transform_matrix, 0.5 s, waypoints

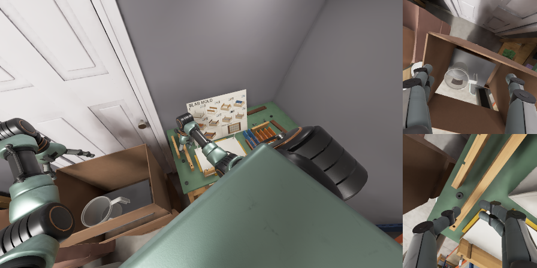R 505 -244 954, -3 11 -99, 32 -94 -12, 31, tips 0 -25 145, 12 24 146, -12 24 147. L 657 237 1131, 0 0 -100, 0 -100 0, 126, tips 0 75 145, 12 -74 147, -12 -74 147. Base. Camera 113 -47 1686, 46 -38 -80, -63 -77 0
right matrix: 0.948 0.318 -0.035 0.505 0.320 -0.941 0.110 -0.244 0.003 -0.116 -0.993 0.954; gripper: 0.031; thumb: 0.000 -0.025 0.145; index: 0.012 0.024 0.146; middle: -0.012 0.024 0.147
left matrix: 1.000 -0.001 -0.002 0.657 -0.001 -1.000 0.002 0.237 -0.002 -0.002 -1.000 1.131; gripper: 0.126; thumb: 0.000 0.075 0.145; index: 0.012 -0.074 0.147; middle: -0.012 -0.074 0.147
base: 0.000 0.000 0.000

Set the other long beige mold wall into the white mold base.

right matrix: 0.973 -0.230 0.037 0.541 -0.232 -0.961 0.147 -0.256 0.002 -0.151 -0.989 0.946; thumb: 0.000 -0.024 0.146; index: 0.012 0.023 0.146; middle: -0.012 0.023 0.147
